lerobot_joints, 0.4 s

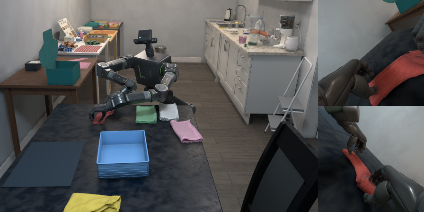R joints 104 -3 -100 92 38 -105 114, 562 66 785, 32 -12 -94, 88 -34 34, 41, tips 15 20 124, 21 75 125, 4 75 125, -13 74 122, -28 76 109. L joints 91 28 -72 50 116 -50 -54, 739 130 785, 18 -29 -94, -50 80 -34, 29, tips 15 -25 125, 21 -69 125, 4 -69 125, -12 -69 122, -28 -71 109. Torso joints 133. Base. Camera 1905 1646 1632, -71 -60 -37, -65 76 2
{"right_j1.pos": 103.6, "right_j2.pos": -2.6, "right_j3.pos": -100.4, "right_j4.pos": 92.3, "right_j5.pos": 37.5, "right_j6.pos": -105.2, "right_j7.pos": 113.5, "right_grip.pos": 42, "right_thumb_x.pos": 15.0, "right_thumb_y.pos": 19.7, "right_thumb_z.pos": 124.2, "right_index_x.pos": 20.7, "right_index_y.pos": 75.1, "right_index_z.pos": 125.4, "right_middle_x.pos": 4.1, "right_middle_y.pos": 75.4, "right_middle_z.pos": 125.3, "right_ring_x.pos": -12.8, "right_ring_y.pos": 73.9, "right_ring_z.pos": 122.0, "right_little_x.pos": -27.6, "right_little_y.pos": 76.2, "right_little_z.pos": 109.3, "left_j1.pos": 91.0, "left_j2.pos": 27.9, "left_j3.pos": -71.9, "left_j4.pos": 49.5, "left_j5.pos": 116.3, "left_j6.pos": -50.2, "left_j7.pos": -54.3, "left_grip.pos": 30, "left_thumb_x.pos": 15.0, "left_thumb_y.pos": -24.7, "left_thumb_z.pos": 124.5, "left_index_x.pos": 21.3, "left_index_y.pos": -68.7, "left_index_z.pos": 125.2, "left_middle_x.pos": 4.1, "left_middle_y.pos": -68.7, "left_middle_z.pos": 125.5, "left_ring_x.pos": -12.5, "left_ring_y.pos": -69.2, "left_ring_z.pos": 121.6, "left_little_x.pos": -27.9, "left_little_y.pos": -71.3, "left_little_z.pos": 108.9, "t1.pos": 132.8, "forward.pos": 0.0, "left.pos": 0.0, "turn_left.pos": 0.0}

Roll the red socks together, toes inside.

{"right_j1.pos": 100.6, "right_j2.pos": -2.5, "right_j3.pos": -97.8, "right_j4.pos": 91.6, "right_j5.pos": 33.8, "right_j6.pos": -106.3, "right_j7.pos": 110.7, "right_grip.pos": 28, "right_thumb_x.pos": 15.2, "right_thumb_y.pos": 26.6, "right_thumb_z.pos": 124.2, "right_index_x.pos": 20.7, "right_index_y.pos": 66.4, "right_index_z.pos": 125.4, "right_middle_x.pos": 4.1, "right_middle_y.pos": 67.0, "right_middle_z.pos": 125.3, "right_ring_x.pos": -12.8, "right_ring_y.pos": 65.7, "right_ring_z.pos": 122.0, "right_little_x.pos": -27.7, "right_little_y.pos": 67.1, "right_little_z.pos": 109.3, "left_j1.pos": 90.9, "left_j2.pos": 27.9, "left_j3.pos": -71.8, "left_j4.pos": 49.4, "left_j5.pos": 116.4, "left_j6.pos": -50.1, "left_j7.pos": -54.5, "left_grip.pos": 32, "left_thumb_x.pos": 14.8, "left_thumb_y.pos": -22.8, "left_thumb_z.pos": 125.2, "left_index_x.pos": 21.3, "left_index_y.pos": -68.7, "left_index_z.pos": 125.2, "left_middle_x.pos": 4.1, "left_middle_y.pos": -68.8, "left_middle_z.pos": 125.4, "left_ring_x.pos": -12.4, "left_ring_y.pos": -69.2, "left_ring_z.pos": 121.5, "left_little_x.pos": -27.9, "left_little_y.pos": -71.5, "left_little_z.pos": 108.9, "t1.pos": 133.0, "forward.pos": 0.1, "left.pos": -0.1, "turn_left.pos": 0.0}
